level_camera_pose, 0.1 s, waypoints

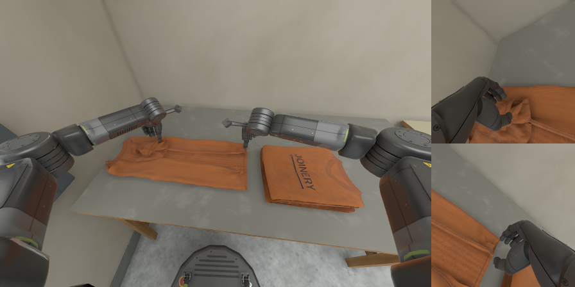R 132 469 451, 0 100 0, 11 0 99, 39, tips 15 20 124, 21 74 125, 4 74 125, -13 73 121, -27 76 109. L -288 493 515, -8 99 -10, 58 -3 -81, 34, tips 15 -23 124, 21 -71 125, 4 -72 125, -13 -72 122, -28 -74 109. Base. Head 2 44. Camera 576, 0 73 69, 100 0 0
R533617363500600500511500599039t500500500i500500500m500500500r500500500l500500500 L428623379492599490558497419034t500500500i500500500m500500500r500500500l500500500 B500500500 E500500

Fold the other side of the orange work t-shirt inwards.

R533617363500600499511501599038 L433625382490599490567499426034i500501500 B499500500 E499500
